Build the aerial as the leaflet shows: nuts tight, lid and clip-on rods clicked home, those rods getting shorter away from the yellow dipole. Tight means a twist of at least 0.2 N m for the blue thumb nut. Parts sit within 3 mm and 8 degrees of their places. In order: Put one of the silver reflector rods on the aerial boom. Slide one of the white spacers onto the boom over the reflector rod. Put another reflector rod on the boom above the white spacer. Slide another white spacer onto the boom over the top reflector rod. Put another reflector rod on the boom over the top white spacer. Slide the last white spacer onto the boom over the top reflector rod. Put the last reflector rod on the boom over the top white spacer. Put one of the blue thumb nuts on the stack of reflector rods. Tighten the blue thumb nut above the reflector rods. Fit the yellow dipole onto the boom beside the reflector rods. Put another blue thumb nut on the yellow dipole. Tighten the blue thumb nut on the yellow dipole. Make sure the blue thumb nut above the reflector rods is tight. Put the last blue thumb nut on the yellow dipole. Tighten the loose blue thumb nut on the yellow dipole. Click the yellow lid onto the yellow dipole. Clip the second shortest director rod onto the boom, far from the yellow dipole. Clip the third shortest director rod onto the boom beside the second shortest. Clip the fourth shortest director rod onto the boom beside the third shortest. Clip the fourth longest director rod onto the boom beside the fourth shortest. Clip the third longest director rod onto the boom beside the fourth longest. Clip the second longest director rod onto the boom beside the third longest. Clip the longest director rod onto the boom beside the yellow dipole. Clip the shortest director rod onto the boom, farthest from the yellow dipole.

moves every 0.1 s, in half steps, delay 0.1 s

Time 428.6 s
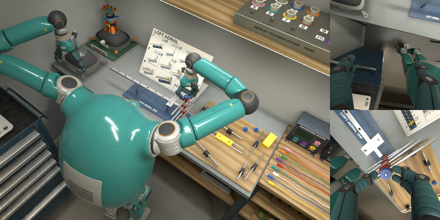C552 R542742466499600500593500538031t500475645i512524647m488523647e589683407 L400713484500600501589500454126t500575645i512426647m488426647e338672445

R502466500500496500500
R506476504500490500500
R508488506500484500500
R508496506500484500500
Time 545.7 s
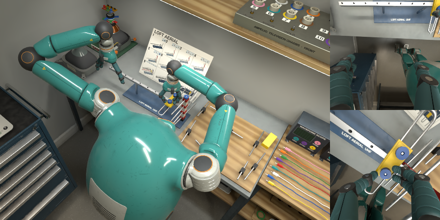C552 R523759471499600500598501519031t500475645i512523646m488524646e577702418 L450713470501600501580500440126t500575645i512426647m488426647e382672442

R500500500500388500500
R502498500500388500500
R502500500500390500500
R502500500502390500500
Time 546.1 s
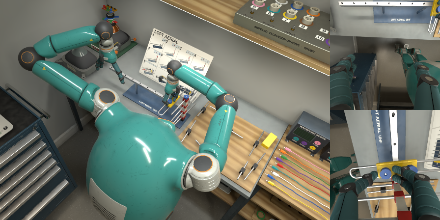C552 R523759470499600499552501585031t500475645i512523646m488524646e577702418 L450713470501600501580500440126t500575645i512426647m488426647e382672442

R502500500502388500500e502496500
R502500500500388500500
R500500500500390500500
R500500500500390500500
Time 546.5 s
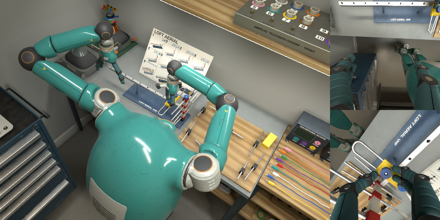C552 R524759471500600499473501596031t500475645i512523646m488524646e577702418 L450713470501600501580500440126t500575645i512426647m488426647e382672442

R502500502500388500500e500496500
R502500502500388500500
R500500502502388500500
R498500502502388500500
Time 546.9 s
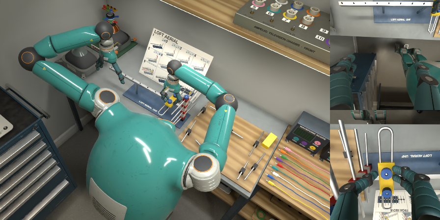C552 R524759471501600499411501545031t500475645i512523646m488524646e576702419 L450713470501600501580500440126t500575645i512426647m488426647e382672442

R500500500500390500500e498496500
R500500502500390500500
R500500502500388500500
R498500500500388500500
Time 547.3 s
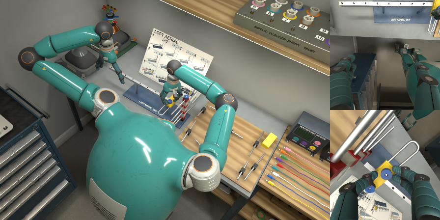C552 R524759471501600500407501464031t500475645i512523646m488524646e576701419 L450713470501600501580500440126t500575645i512426647m488426647e382672442

R498500500502390500500e500496500
R498500500502390500500
R500500500500390500500
R498500500500390500500
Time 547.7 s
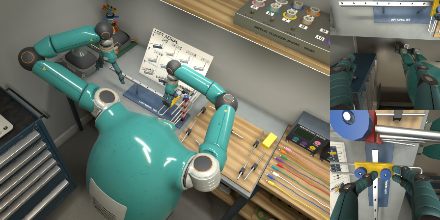C552 R524759471501600501463501407031t500475645i512523646m488524646e576701419 L450713470501600501580500440126t500575645i512426647m488426647e382672442

R498500502500388500500
R498500500502388500500e502496500
R500500500502414500500
R500500500500458500500
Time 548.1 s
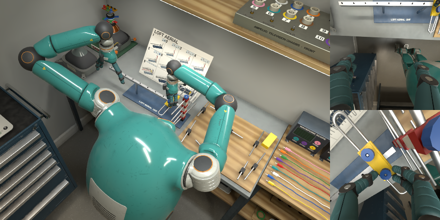C552 R523759471500600501544501410031t500475645i512523646m488524646e576702419 L450713470501600501580500440126t500575645i512426647m488426647e382672442

R500500500
R500500500500498500500
hold
hold
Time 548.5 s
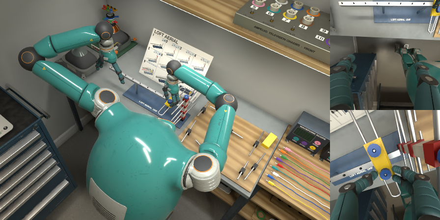C552 R523759471500600501560501420031t500475645i512523646m488524646e576702419 L450713470501600501580500440126t500575645i512426647m488426647e382672442

Rt500504500i500496500m500495500
hold
Rt500504500i500496500
Rt500504500i500496500m500495500
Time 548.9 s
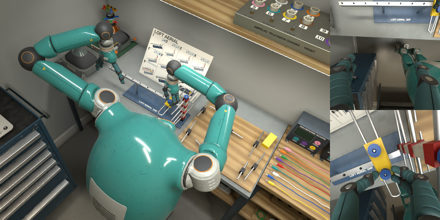C552 R523759471500600501560501420025t500479645i512521646m488520647e576702419 L450713470501600501580500440126t500575645i512426647m488426647e382672442

Rt500504500i500496500m500495500
Rt500499500i500496500
Rt500507497i500496498m500495498
Rt500521490i500486494m500485493
Rt500533482i500477489m500476488
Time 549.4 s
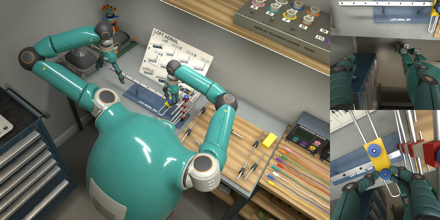C552 R523759471500600501560501420020t500480645i512517646m488517647e576702419 L450713470501600501580500440126t500575645i512426647m488426647e382672442

Rt500533481i500476489m500475488
R500498498500524500500t500531483i500478490
R500498498500566500500t500525487i500483493m500479491
R500498498500594500500t500526487
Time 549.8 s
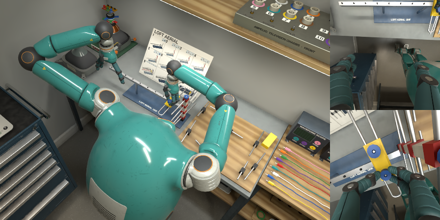C552 R523760471500600501554501416015t500483644i512514645m488516646e576702419 L450713470501600501580500440126t500575645i512426647m488426647e382672442

R500498500500604500500t500529485i500481492m500477489e500496500
R500498500500604500500t500528485i500482492
R500498500500604500500t500522489i500486494m500481492
R500498500500604500500t500521491i500487495m500482493e500496500
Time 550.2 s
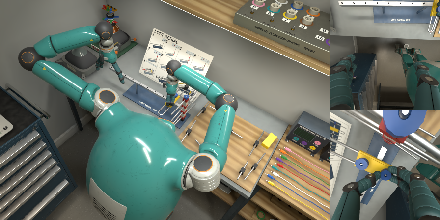C552 R524759471501600501484501401015t500483644i512514645m488516646e576702419 L450713470501600501580500440126t500575645i512426647m488426647e382672442

R500498500500604500500
R500498500500604500500t500524488i500484493m500479491
R500498500500606500500t500526487i500482492m500477490
R502500500500604500500t500527485i500480491m500476489e500496500
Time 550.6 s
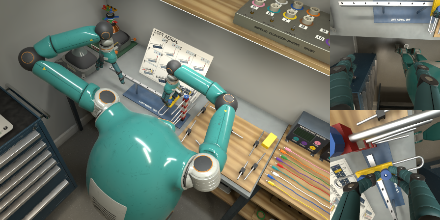C552 R524759471501600500420501441015t500483644i512515646m488517646e576702419 L450713470501600501580500440126t500575645i512426647m488426647e382672442

R502500500500604500500t500526486i500481492
R502498500500604500500t500525487i500482492m500477490
R502498500500604500500
R502498502500604500500e500496500
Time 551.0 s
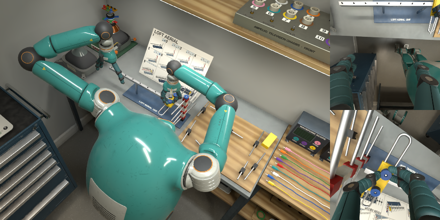C552 R524759471501600500401501514015t500484644i512515646m488517646e576702419 L450713470501600501580500440126t500575645i512426647m488426647e382672442

R502498500498604500500t500524488m500478490
R502498500498604500500i500483493
R502498500500606500500
R504498500500606500500e502496500
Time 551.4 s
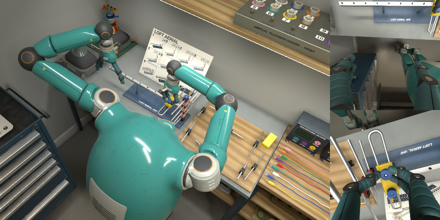C552 R523759470500600499439501579015t500484644i512515646m488517646e576702419 L450713470501600501580500440126t500575645i512426647m488426647e382672442

R504498500498606500500
R502498500498606498500
R504500500498606498500
R504500500500582500500t500522489i500486494e504496498
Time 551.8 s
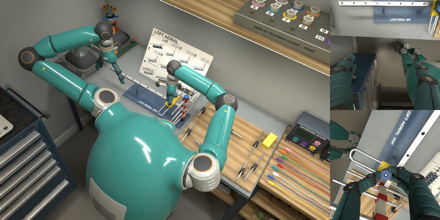C552 R523759471499600499513501599014t500484644i512513645m488517646e576702419 L450713470501600501580500440126t500575645i512426647m488426647e382672442

R506498498500542500500
R506498498t500521490i500488495m500479491
Rt500520490
Ri500489495
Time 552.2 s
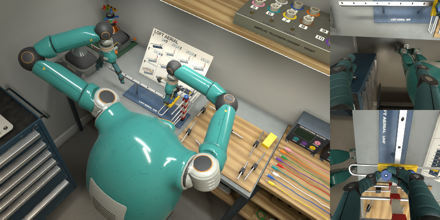C552 R522759471499600500547501588013t500484644i512512645m488517646e577702419 L450713470501600501580500440126t500575645i512426647m488426647e382672442

R506500498500522500500t500529483i500481491m500472486
R506500498498560500500t500532481i500479489m500470484
R506498498498566498500t500532480m500469484
R506498498498536498500i500479489
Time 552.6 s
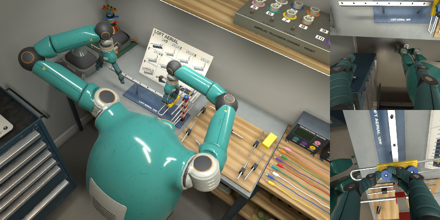C552 R522760471499600500568501573013t500485644i512512645m488517646e577702418 L450713470501600501580500440126t500575645i512426647m488426647e382672442

hold
R506498496500504500500m500469483
hold
hold
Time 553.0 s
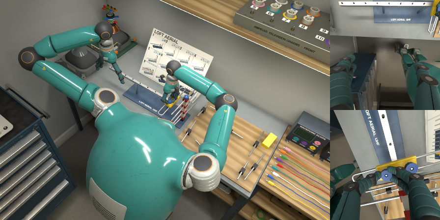C552 R522760471499600501574500567013t500485644i512512645m488517646e576702419 L450713470501600501580500440126t500575645i512426647m488426647e382672442

Rt500518492i500489495m500483493
Rt500501500i500499500m500499500
Rt500498500i500501500m500501500
Rt500497500i500503500m500502500
Rt500497500i500504500m500503500
Rt500495500i500508500m500504500
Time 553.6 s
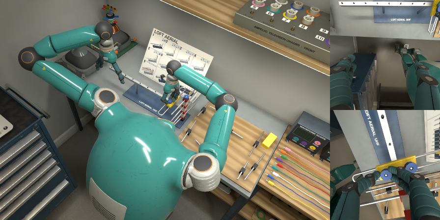C552 R523759471499600501575500566019t500481645i512514646m488519647e577702418 L450713470501600501580500440126t500575645i512426647m488426647e382672442

Rt500494500i500509500m500504500
Rt500496501i500509501
Ri500505501
Ri500502501
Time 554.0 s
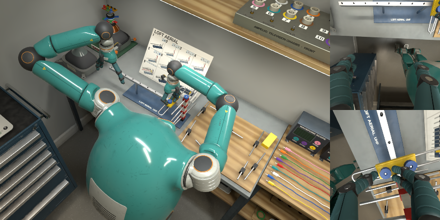C552 R523759470499600500575500566031t500476645i512524646m488523647e577702418 L450713470501600501580500440126t500575645i512426647m488426647e382672442

R500492500i500499500
R500476500i500499500
R500466500
R500468500
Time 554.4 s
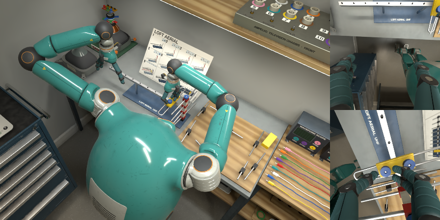C552 R523756470499600500575501566031t500476646i512524646m488524647e577701418 L450713470501600501580500440126t500575645i512426647m488426647e382672442

R500476500
hold
R500498500
hold
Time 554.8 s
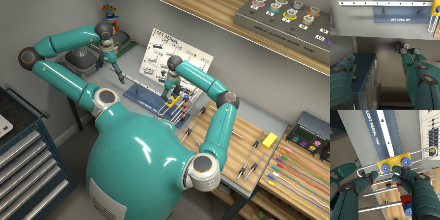C552 R523752470499600500575500566031t500476646i512524646m488524647e577698418 L450713470501600501580500440126t500575645i512426647m488426647e382672442

hold
R508478498500498500500t500491500i500508500m500508500
R518454495500494500500i500509500m500509500
R524436493500492500500i500508500e517460489
R531434492500490500500e519458487
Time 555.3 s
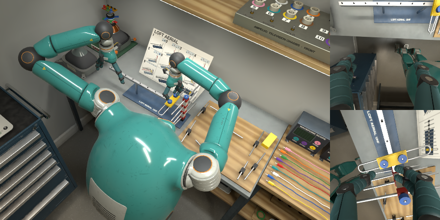C552 R526746470499600500573500568045t500469646i512530647m488530647e578696418 L450713470501600501580500440126t500575645i512426647m488426647e382672442

R539446490500486500500
R549466487500482500500
R569486482500476500500
R588498477500470500500
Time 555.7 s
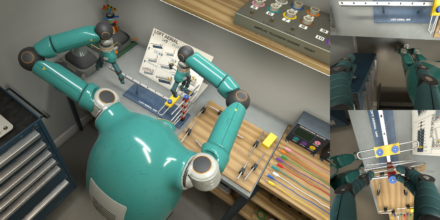C552 R535735467499600500565500576049t500467646i512533647m488532647e584689414 L450713470501600501580500440126t500575645i512426647m488426647e382672442

R590506475500470500500
R584514477500472500500
R586524477500470498500
R594532476500466498500
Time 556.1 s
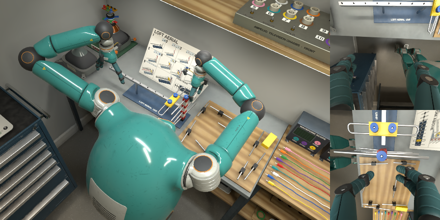C552 R554738462499600500546500589049t500467646i512533647m488532647e598692405 L450713470501600501580500440126t500575645i512426647m488426647e382672442

R598536474498466500500e555518445
R598538474500466500500
R598538472500466500500
R598536472500466498500
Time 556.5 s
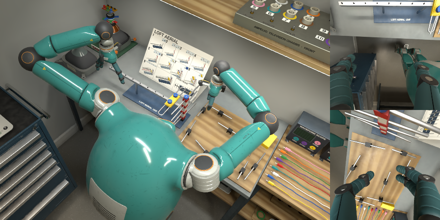C552 R575746456499600500522500598049t500467646i512533647m488532647e610697393 L450713470501600501580500440126t500575645i512426647m488426647e382672442

R598538474500466498500
R598538474500466500500
R598538474500466500500
R596536474500466498500e523508451
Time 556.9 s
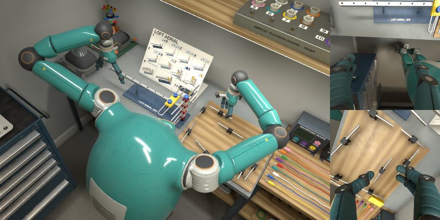C552 R596754450499600500497500600049t500467646i512533647m488532647e618702381 L450713470501600501580500440126t500575645i512426647m488426647e382672442

R596536474500466498500
R598536474500466500500
R598538474502466500500
R598538474502466498500
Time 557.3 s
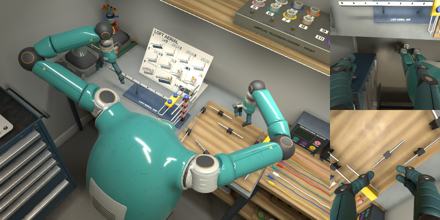C552 R618762445499600500472500596049t500467646i512533647m488532647e622704371 L450713470501600501580500440126t500575645i512426647m488426647e382672442

R596538474500466498500
R598536472500464498500
R598538472500464498500
R596536474500466498500e500510498
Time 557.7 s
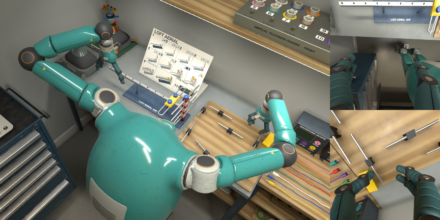C552 R639770439500600500448500585049t500467646i512533647m488532647e624708366 L450713470501600501580500440126t500575645i512426647m488426647e382672442

R590536475500468500500e496510508
R579530479500472500500
R561524484500478498500
R541518488500484498500
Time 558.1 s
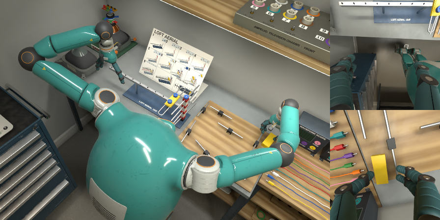C552 R658777433499600500431500572049t500467646i512533647m488532647e623710367 L450713470501600501580500440126t500575645i512426647m488426647e382672442

R520508493500492498500
R506502498
hold
hold
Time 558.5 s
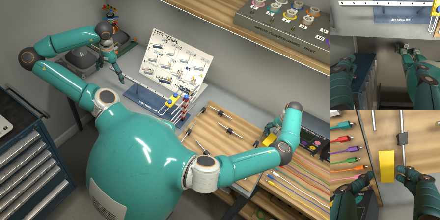C552 R661778432500600500427500568049t500467646i512533647m488532647e623712369 L450713470501600501580500440126t500575645i512426647m488426647e382672442

hold
hold
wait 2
R505508510
R509516519
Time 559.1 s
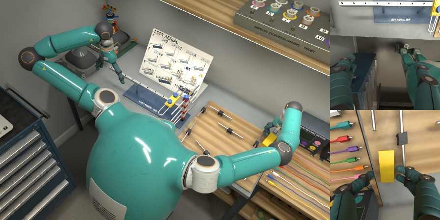C552 R662778432500600500427500568049t500467646i512533647m488532647e623712369 L450713470501600501580500440126t500575645i512426647m488426647e382672442

R507528514
R504534506
R500538500
R500534498
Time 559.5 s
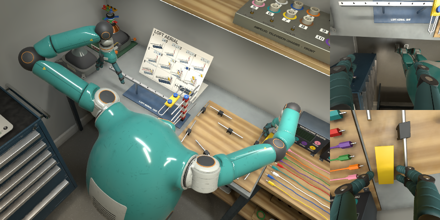C552 R663785435500600500427500568049t500467646i512533647m488532647e620715375 L450713470501600501580500440126t500575645i512426647m488426647e382672442

R500520500
hold
R500500500
hold
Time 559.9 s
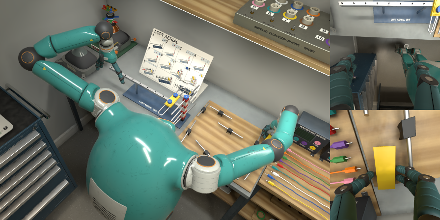C552 R663788435500600500427500568049t500467646i512533647m488532647e619717376 L450713470501600501580500440126t500575645i512426647m488426647e382672442

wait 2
Rt500505500i500495500m500495500
hold
Rt500505500i500495500m500495500
Rt500505500i500495500m500495500
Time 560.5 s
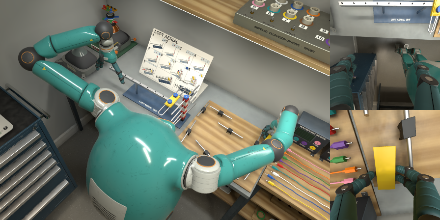C552 R663788435500600500427500568043t500470646i512530647m488530647e619718376 L450713470501600501580500440126t500575645i512426647m488426647e382672442

Rt500505500i500495500m500495500
Rt500501500i500495500m500495500
Rt500504499i500498499m500498499
Rt500509497i500495498m500494498
Rt500515495i500492497m500492497
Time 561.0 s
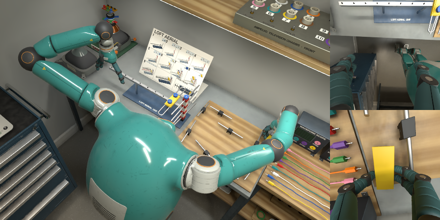C552 R663788435500600500427500568037t500472646i512526647m488526647e619717376 L450713470501600501580500440126t500575645i512426647m488426647e382672442

Ri500491497m500491497
R500494500t500514496i500490498m500490498
R500482500
R500468500
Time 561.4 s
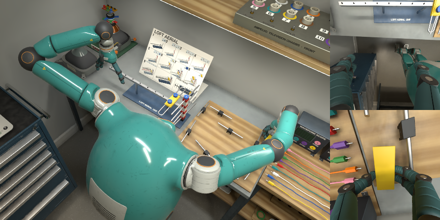C552 R663788435500600500427500568035t500474645i512526646m488526646e619717375 L450713470501600501580500440126t500575645i512426647m488426647e382672442

R500462500m500489497
R500462502
R500468500
R500478500
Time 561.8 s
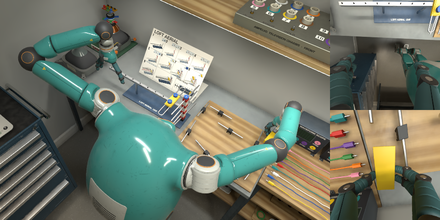C552 R663780435500600500427500568035t500474645i512526647m488526647e620714374 L450713470501600501580500440126t500575645i512426647m488426647e382672442

hold
hold
hold
R479490509500498500500
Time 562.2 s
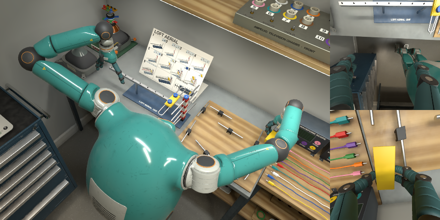C552 R663778435500600500427500568035t500474645i512526647m488526647e621712373 L450713470501600501580500440126t500575645i512426647m488426647e382672442

R455480515e509484483
R433470522500496500500e509478481
R416464527e507480486
R408460531500496502500e502482494
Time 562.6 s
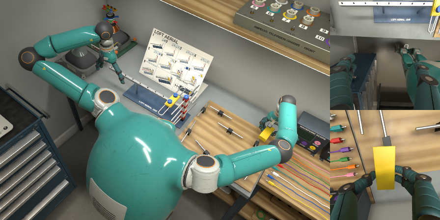C552 R652773439501600500425501567035t500474645i512526647m488526647e622710371 L450713470501600501580500440126t500575645i512426647m488426647e382672442

R406460532e500482504
R406458532500496502500
R404460530500496502500
R406456532
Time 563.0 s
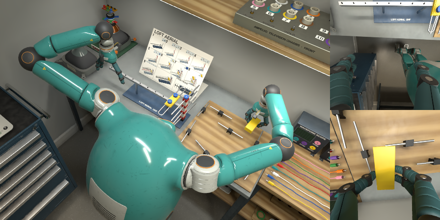C552 R631764445500600500424500565035t500474645i512526647m488526647e622706371 L450713470500600501580500440126t500575645i512426647m488426647e382672442

R406458532500496502500
R406460532
R406460532500496502500e480480541
R406460530e477476545
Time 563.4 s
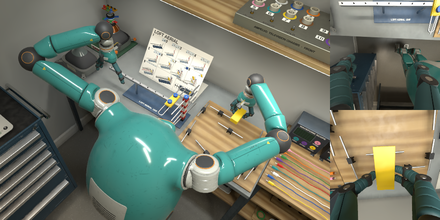C552 R611755452500600500422500563035t500474645i512526647m488526646e620703377 L450713470501600501580500440126t500575645i512426647m488426647e382672442

R404458532500496500500
R404460532500496500500
R406456532500496502500
R406460530500496502500
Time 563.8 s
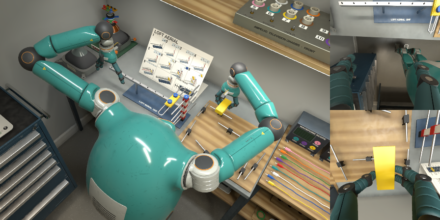C552 R590746459500600500421500561035t500474645i512526647m488526646e614698387 L450713470500600501580500440126t500575645i512426647m488426647e382672442

R406462530500496502500
R406462532500496502500
R404464532500496500500e445474553
R402472532500496500500e439474552
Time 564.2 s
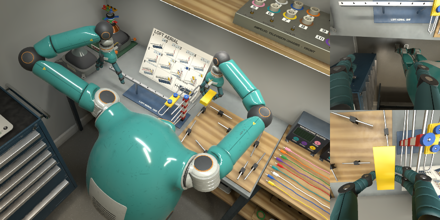C552 R569738466499600500419499558035t500474645i512526647m488526646e605694399 L450713470500600501580500440126t500575645i512426647m488426647e382672442

R402480532
R402492532500496502500
R402498532
R408502529502496500500
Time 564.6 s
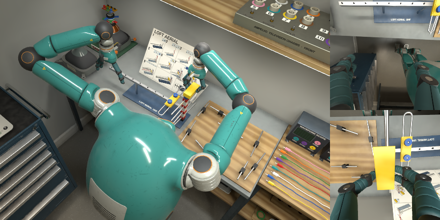C552 R548734473498600499417499556035t500474645i512526647m488526646e590690411 L450713470500600501580500440126t500575645i512426647m488426647e382672442

R422508525502496500500
R441528520
R455544515
R469548510
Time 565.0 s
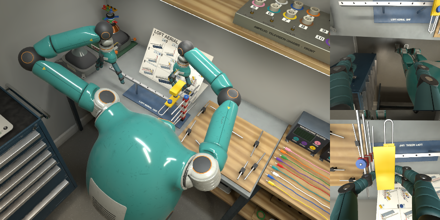C552 R532738478499600500416499554035t500474645i512526647m488526646e577691418 L450713470501600501580500440126t500575645i512426647m488426647e382672442

R480538507500498500500
R490522503
hold
hold
